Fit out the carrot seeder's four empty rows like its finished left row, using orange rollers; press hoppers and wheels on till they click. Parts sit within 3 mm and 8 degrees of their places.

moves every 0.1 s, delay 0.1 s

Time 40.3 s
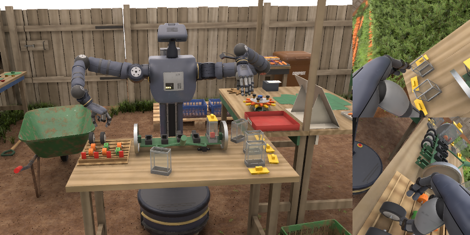C519 R390662679500600500600500506043t515518624i523576625m506576625r490540566l478539559e354586746 L580612665500600500494500600096t515512623i521394624m504394625r487393622l472396602e627596745

hold
R501500501
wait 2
R500500500
hold
R500502500t500504500i500496500m500496500
R500512500i500495500
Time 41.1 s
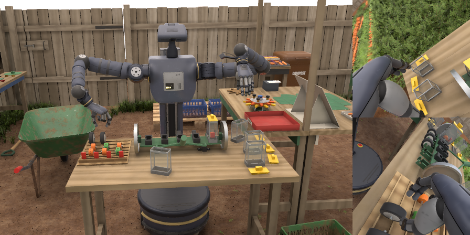C519 R391662679500600500600500506043t515518624i523576625m506576625r490540566l478539559e354586746 L579612665500600500494500600096t515512623i521394624m504394625r487393622l472396602e627596745

R500523500t500504500m500496500
R500526499t500503500i500495500m500496500
R500523500t500503500i500495500m500496500
R500515500t500503500i500495500m500496500
R500508500t500503500i500495500m500496500
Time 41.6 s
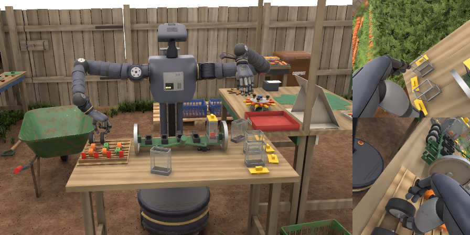C519 R391673679500600500600500506029t515524624i523567625m506568625r490540566l478539559e353592743 L579612665500600500494500600096t515512623i521394624m504394625r487393622l472396602e627596745

Rt500503500i500495500m500496500
Rt500503500i500495500m500496500
Rt500503500i500495500m500496500
Rt500504500i500495500m500496500
R500500500t500499500i500500499m500496500
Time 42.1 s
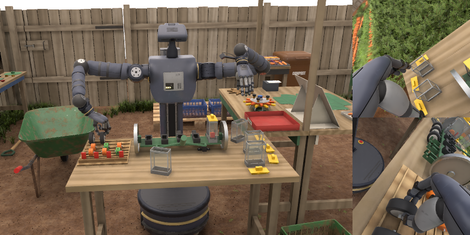C519 R391674679500600500600500506020t515527624i524561626m506563625r490540566l478539559e353592743 L580612665500600500494500600096t515512623i521394624m504394625r487393622l472396602e627596745

Ri500501499m500495500
Rt501506499i499496499m500499499
Rt501517496i499491498m500496497r500500498l501501498
Rt502524493i498488497m499493496r500500497
Rt502524492i498488496m499491496l501501497
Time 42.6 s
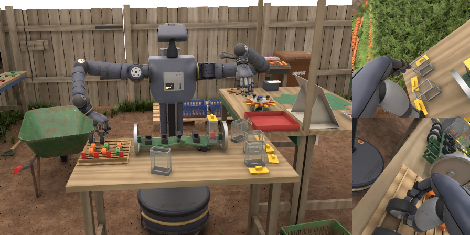C519 R391674679500600500600500506017t515528624i524560625m507561625r490540565l479539558e353592743 L580612665500600500494500600096t515512623i521394624m504394625r487393622l472396602e627596745

R500499500i498487496m499490496r500500497
R500492500t503522493r500500497l500500498
R501483500i498487495l500500498
R507473501r500500497l500500498
R516466501
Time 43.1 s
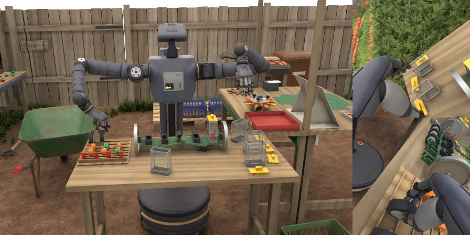C519 R392667679500600500600500506016t514528624i524559626m506561625r490540560l479540555e353589745 L579612665501600500494500600096t515512623i521394624m504394625r487393622l472396602e627596745

R529466500r500501497l500501498
R539470500e501497497
R544473500
R545475501r500501498l500501498
R545476501
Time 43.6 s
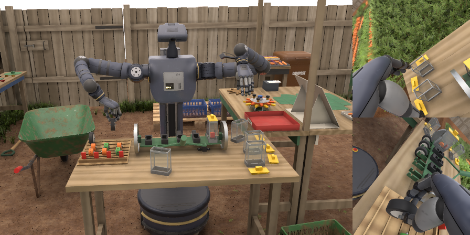C519 R410652679500600500600500507016t514528624i524559625m506561625r490541557l478541552e354588744 L580612665500600500494500600096t515512623i521394624m504394625r487393622l472396602e627596745

R543478501
R542479501r499502499e505577465
R545480500e518578450
R549485499
R551493499
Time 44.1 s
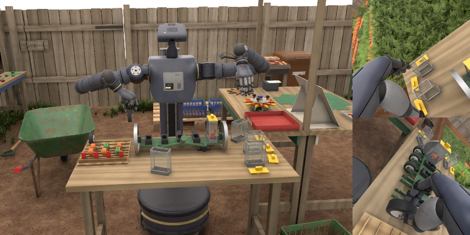C519 R434641679500600499600500507016t514528624i524559625m506561625r490543555l478542551e356619728 L579612665501600500494500600096t515512623i521394624m504394625r487393622l472396602e627596745

R551504501
R549515502
R546523501
R545526501
R543528501
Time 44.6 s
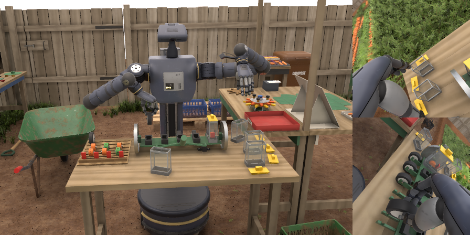C519 R461647679500600500600500507016t514528624i524559625m506561625r490543555l478542551e372635704 L579612665501600500494500600096t515512623i521394624m504394625r487393622l472396602e627596745

R540530501
R531528501
R520523501
R509515500
hold
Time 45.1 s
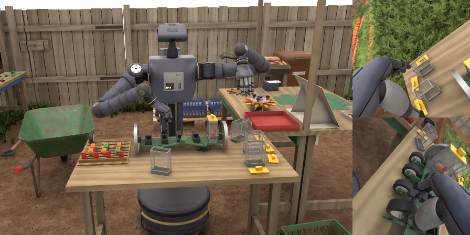C519 R478661680500600500600500507016t514528624i524559625m506561625r490543555l478542551e386646697 L580612665500600500494500600096t515512623i521394624m504394625r487393622l472396602e627596745

R500501500
Rt504523493i497486495m500491497
hold
R499500501500503499500
R499500501500506499500
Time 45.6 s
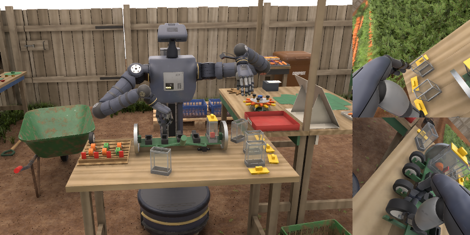C519 R478662679500600500600500506016t515529624i523560626m507561625r490543555l478542551e386647698 L580612665500600500494500600096t515512623i521394624m504394625r487393622l472396602e627596745

R500501501500505499500
R500502501
R500503500
R500504500
R500504500
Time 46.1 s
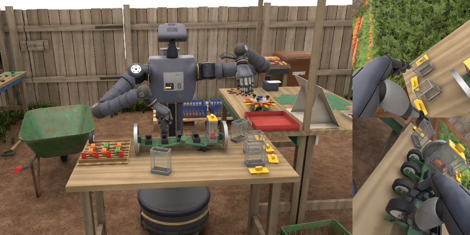C519 R478664680501600500600499500016t515529624i523560626m507561625r490543555l478542551e385648700 L580612665500600500494500600096t515512623i521394624m504394625r487393622l472396602e627596745

R500504500
R500504500
R500504500
R500504500
R500504501
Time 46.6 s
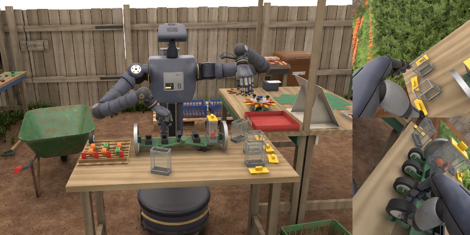C519 R478666680502600500600498500016t515529624i523560626m507561625r490543555l478542551e385649701 L580612665500600500494500600096t515512623i521394624m504394625r487393622l472396602e627596745

hold
hold
R500507500
R500514500t504530488i497482492m499488494
R500517500t504532487i497481492m499487494
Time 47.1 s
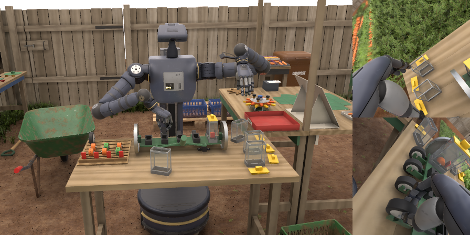C519 R478670680501600500600499501016t515529624i523560626m507560625r490543555l478542551e384650703 L580612665500600500494500600096t515512623i521394624m504394625r487393622l472396602e627596745

R500516500t504534486i497479491m499485493
R500514500
R499513500
R499512500
R499517500i500481493m499485493
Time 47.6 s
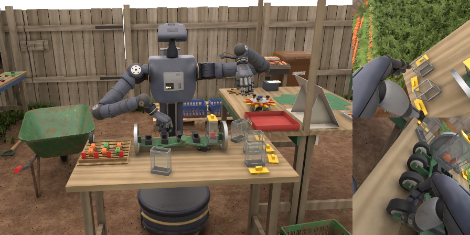C519 R478675680502600499600498500016t514529624i520559625m507560625r490543555l478542551e384652705 L579612665500600500494500600096t515512623i521394624m504394625r487393622l472396602e627596745

R499518499
R499518499
hold
hold
R498510500
R498504500
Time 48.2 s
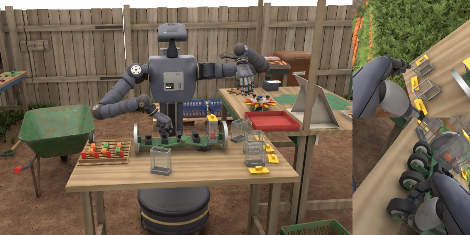C519 R479676680502600498600498500015t514528624i522558625m507559624r490543555l478542551e384652706 L580612666500600500494500600096t515512623i521394624m504394625r487393622l472396602e627596745

R498500500
R498497500
R499496500
R499497500
hold
hold
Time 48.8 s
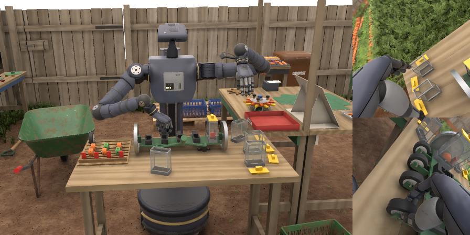C519 R478675680502600500600498500016t515528625i522559626m508559625r490543555l478542551e384652705 L580612665500600500494500600096t515512623i521394624m504394625r487393622l472396602e627596745

R499498500t502519495i500490497m499492497
R499499500t499500500i500499500m500499500
Rt500498500i499501500m500501500
R500499501t500498500i499502500m500502500
Rt500497499i499503499m500503499
Rt500494499i500510499m500508499r500499502l500499501
Rt500490499i501515499m499513500r501496504l501497503
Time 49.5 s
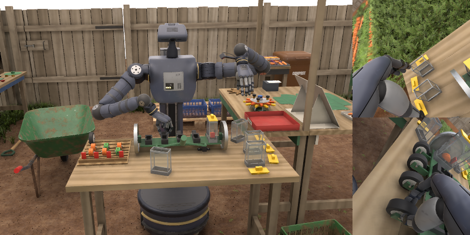C519 R478675680502600500600498500022t515525625i522562626m508562625r490543555l478542551e384652705 L580612665500600500494500600096t515512623i521394624m504394625r487393622l472396602e627596745

R500499500t500493500r500499505l500499504
R500493500t500497501i502506500r500499503l501499503
R499485500m499502500r500501505l500501504
R494475500t501501500l501499504
R487469500l501499504
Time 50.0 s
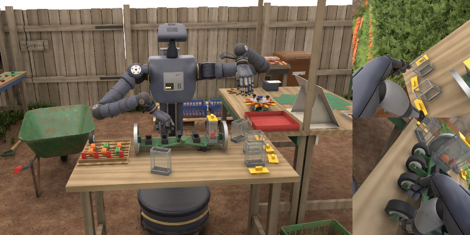C519 R478672680502600500600498500044t514517625i523576625m507575625r490541561l478540556e384651703 L580612665500600500494500600096t515512623i521394624m504394625r487393622l472396602e627596745

R474473500r500500502
R462480499l500500501
R454485499501499500500r500499501
R451487499r500499501
R451488499500499501500
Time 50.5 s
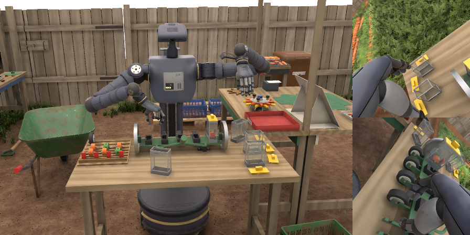C519 R462659680502600500600498501043t515518624i524576626m506575625r490541565l479539559e371640709 L580612665500600500494500600096t515512623i521394624m504394625r487393622l472396602e627596745

R451489499500499501500
R451491499
R450494498500499500500
R449498499501498501500
R450502499501498501500
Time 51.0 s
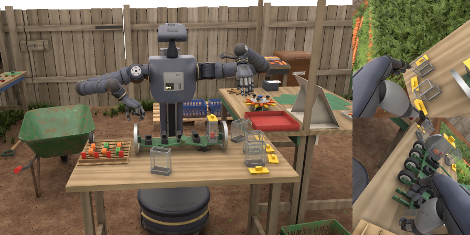C519 R435653679501600500600499502043t515517624i524576626m506575625r490540566l479539559e355618730 L580612665500600500494500600096t515512623i521394624m504394625r487393622l472396602e627596745

R450504499
R449504499
R449504499499499501500
R449505499
R449506499500498500500
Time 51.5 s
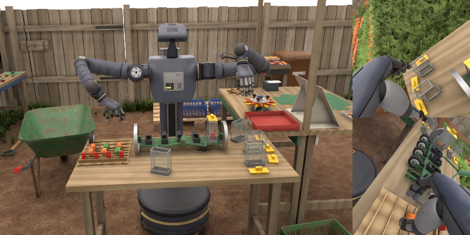C519 R407655679501600500600499504043t515517624i524576626m506575625r490540566l479539559e354587744 L580612665500600500494500600096t515512623i521394624m504394625r487393622l472396602e627596745

R450506499
R452507499
R457508499500499501500
R469511499
R481512499
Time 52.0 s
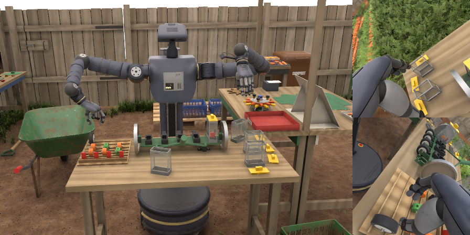C519 R380658678501600499600499506043t515517624i524576626m506575625r490540566l479539559e354585747 L580612665500600500494500600096t515512623i521394624m504394625r487393622l472396602e627596745

R491508500
hold
hold
hold
R501512500t500504500i500495500m500497500
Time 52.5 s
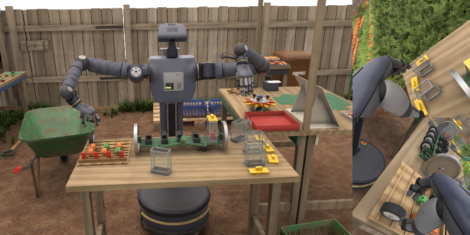C519 R375662678501600500600500507043t515517624i524576626m506575625r490540566l479539559e354587746 L580612665500600500494500600096t515512623i521394624m504394625r487393622l472396602e627596745

R500524500t500505500m500496500
R500527500i500494500m500496500
R500523500t500504500i500494500m500496500
R500515501t500504500i500494500m500496500
R500507500t500504500i500494500m500496500
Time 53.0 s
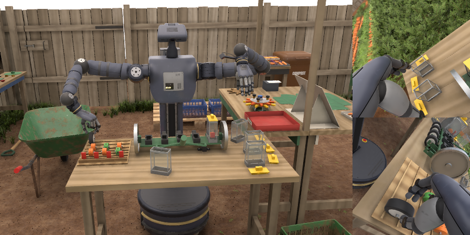C519 R375672678501600500600499507032t515522624i524569626m506571625r490540566l479539559e353592744 L579612665500600500494500600096t515512623i521394624m504394625r487393622l472396602e627596745

R501503500t500504500i500494500m500496500
Rt500504500i500494500m500496500
Rt500504500i500494500m500496501
Rt499500500i500499500m500496501
Rm500495500
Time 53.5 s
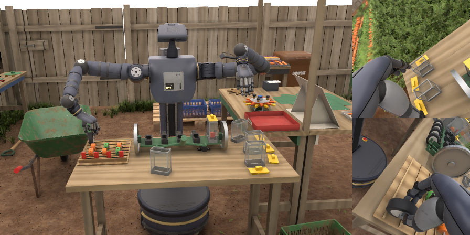C519 R375674678500600500600500507021t515527625i524561626m506564625r490540566l479539559e353593743 L580612665500600500494500600096t515512623i521394624m504394625r487393622l472396602e627596745

Rm500494499
Rt500503499i500497499m500499499
Rt501512497i499493498m500496498r500500499l500500499
Rt502520495i498490497m500493497r500500497l501500497
Rt502525492i498488496m499489495
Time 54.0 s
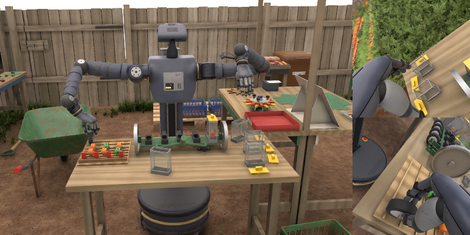C519 R375674678500600500600500507019t515527624i524560626m506561625r490540566l478539559e353593743 L580612665500600500494500600096t515512623i521394624m504394625r487393622l472396602e627596745

Rr500500497l501501497
Ri498487495m499489495r500500497l501501497
hold
Rr500500497l500500498
hold
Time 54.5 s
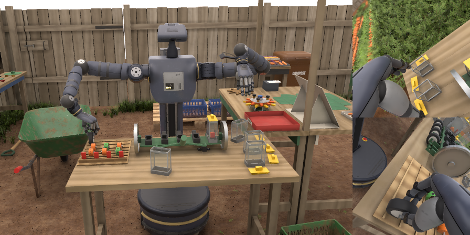C519 R375674678500600500600500507016t515529624i525559626m506561625r490540561l479540555e353593743 L580612665500600500494500600096t515512623i521394624m504394625r487393622l472396602e627596745

Rt503523492r500501497l500500498
hold
R500498500
R500492500r499501498l500501499
R501483500
R508474500
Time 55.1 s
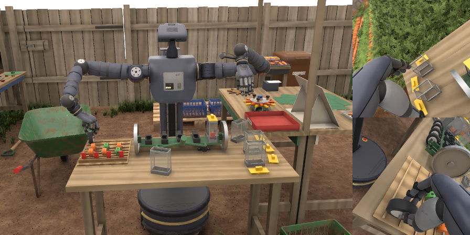C519 R375673678500600500600500507016t515529624i525559626m506561625r490541557l479540552e353592744 L579612665500600500494500600096t515512623i521394624m504394625r487393622l472396602e627596745

R517467501e503483506
R530469501i497487495r500502499l500501499e503484505
R540474501
R546478500
R549480500
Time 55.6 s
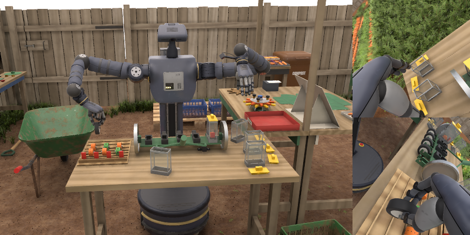C519 R388658678500600499600500507016t515529624i524559626m506561625r490543556l478542551e354585747 L580612665500600500494500600096t515512623i521394624m504394625r487393622l472396602e627596745

R550480500
R548480501e498513490
R545482501e498521485
R541484500
R538485500e500570473
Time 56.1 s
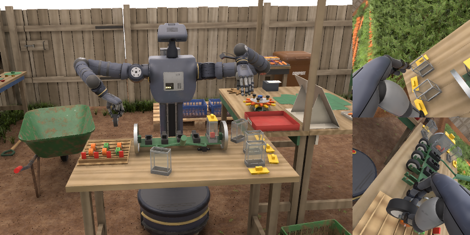C519 R414647679500600500600500507016t515529624i524559626m506561625r490543555l478542550e353592742 L580612665501600500494500600096t515512623i521394624m504394625r487393622l472396602e627596745

R538485500e511582460
R541485499e520565453
R547489499e525543450
R550496500
R545510501
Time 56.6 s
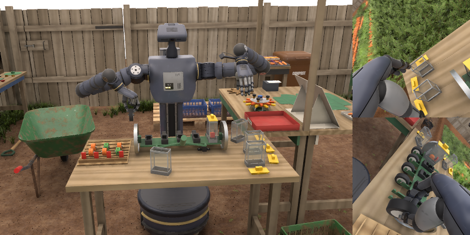C519 R436640678500600499600500507016t515529624i524559626m506561625r490543555l478542550e360625721 L579612665501600500494500600096t515512623i521394624m504394625r487393622l472396602e627596745

R536524501
R526537501
R519543501
R512539501
R507529501
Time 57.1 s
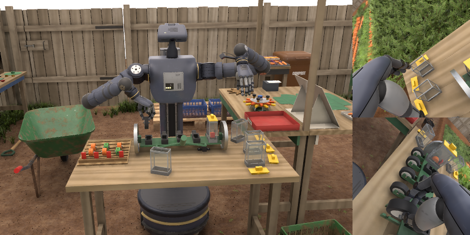C519 R455654678500600500600500507016t515529624i524559626m506561625r490543555l478542550e369638711 L579612665501600500494500600096t515512623i521394624m504394625r487393622l472396602e627596745

R504516500
R501505500
hold
hold
hold
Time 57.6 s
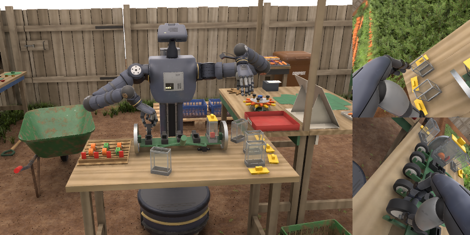C519 R457662678500600500600500507016t515529624i524559626m506561625r490543555l478542550e370641713 L580612665500600500494500600096t515512623i521394624m504394625r487393622l472396602e627596745

hold
R500499501500502500500
R499500501500506499500
R499501501500506499500
R500502501
R500503500500501500500
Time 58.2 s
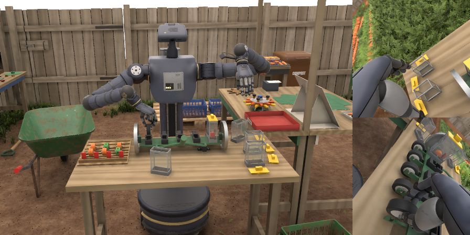C519 R457663679501600500600499500016t515529624i524559626m506561625r490543555l478542550e369640715 L579612665500600500494500600096t515512623i521394624m504394625r487393622l472396602e627596745

R500505500
R500505500
R500505500
R500505500t504523493i497486495
R500505500
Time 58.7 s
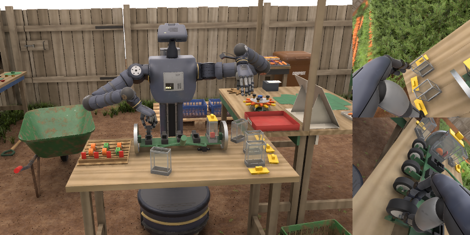C519 R457665679501600500600499500016t515529624i524559626m506561625r490543555l478542550e368641715 L580612665500600500494500600096t515512623i521394624m504394625r487393622l472396602e627596745

R500504500
hold
hold
Rt503524492m500491496
hold
R500503500t504532487i497482492m500487494
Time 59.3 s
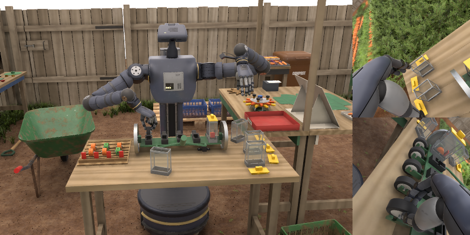C519 R457667679501600500600499500016t515528625i524559626m506560625r490543555l478542550e368642716 L580612665500600500494500600096t515512623i521394624m504394625r487393622l472396602e627596745

R500510501t504534486i496481492m500486493
R500515501
R500517500
R500516500
R500514500
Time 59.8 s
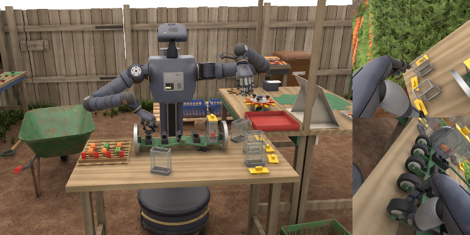C519 R457673679501600500600499500016t515529624i521559626m508560625r490543555l478542550e368643718 L580612665500600500494500600096t515512623i521394624m504394625r487393622l472396602e627596745

R500512500
R499514500
R499516500t504534486i500482493m498485493
R499517499
R499517499
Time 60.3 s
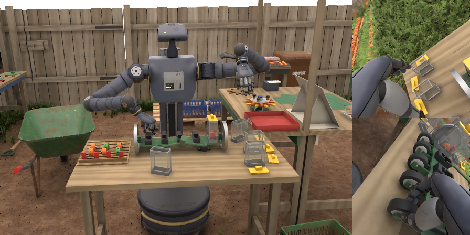C519 R457676679502600498600498500015t515528624i522558625m507559624r490543555l478542550e368644719 L580612666500600500494500600096t515512623i521394624m504394625r487393622l472396602e627596745

R498516500
R498511501
R498505500
R498500500
R498497501
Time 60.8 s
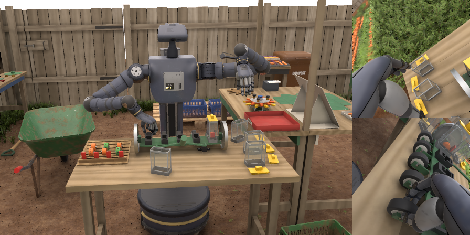C519 R457676678501600499600499500016t515528624i526558625m507559624r490543555l478542550e368644719 L580612665500600500494500600096t515512623i521394624m504394625r487393622l472396602e627596745

R499495501
R499496501
R499496501
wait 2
R499497501t501518495i497491497m499492497 L499500501
Rt499500500i500499500m500499500
Rt500499500i500501500m500501500
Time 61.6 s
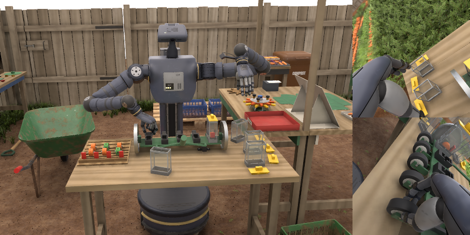C519 R457676678502600500600498500017t515528625i525559626m508560625r490543555l478542550e368644719 L579612665500600500494500600096t515512623i521394624m504394625r487393622l472396602e627596745

R499498501t500498500i501503500m500503500 L500500501
Rt500497499i500503499m500503499
Rt501494499i500510499m500507499r500499502l500499501
Rt500495500i499511499m499509500r500496504l501498505
R500499500t500497500i498508500r500499505l500499504
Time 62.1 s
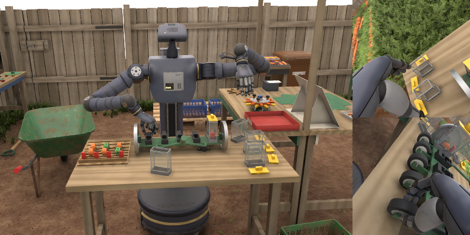C519 R457675679501600500600499500026t515524624i526565625m508565624r490543556l478542551e368644719 L579612665500600500494500600096t515512623i521394624m504394625r487393622l472396602e627596745

R500493500r500499503l501498504
R500484499t500501500i499500500r500501504l501499504
R500473498500502500500r500500504l501499504
R499466497500505500500
R496466494500509500500r500500502
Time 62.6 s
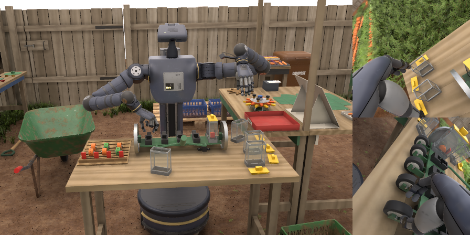C519 R457666678501600499600499497036t515521624i524572625m507572625r490541564l479539558e368640716 L579612665500600500494500600096t515512623i521394624m504394625r487393622l472396602e627596745

R494470491501513500500l500500501
R493473488501516500500r500499501
R491475485500517500500r500499501
R490478482500517500500
R489481479500517500500r500500501
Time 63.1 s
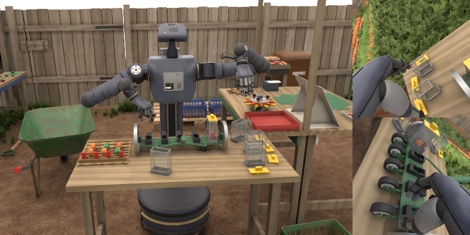C519 R453651672501600500596499471035t515522624i524572625m507572625r490540565l479539559e366634713 L579612665500600500494500600096t515512623i521394624m504394625r487393622l472396602e627596745

R487485477500518500500
R486489476500518500500
R485493474500517501500
R485495473500517501500
R485498474500517500500
